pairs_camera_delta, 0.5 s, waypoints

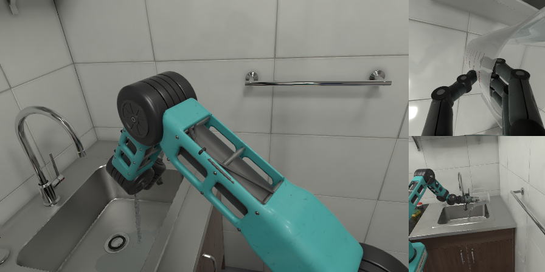R -173 38 887, -13 -22 97, -93 36 -4, 0, tips 0 -5 120, 19 11 122, 0 6 122, -19 10 123. Camera 604, -8 -87 -48

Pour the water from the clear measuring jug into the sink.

position x=-4 y=+12 z=-3 rotation rx=+13.8 ry=-10.6 rz=-5.3 thumb thumb_x=+0 thumb_y=+20 thumb_z=-12 index index_x=+0 index_y=-6 index_z=-2 middle middle_x=+0 middle_y=-15 middle_z=-8 ring ring_x=+0 ring_y=-17 ring_z=-9
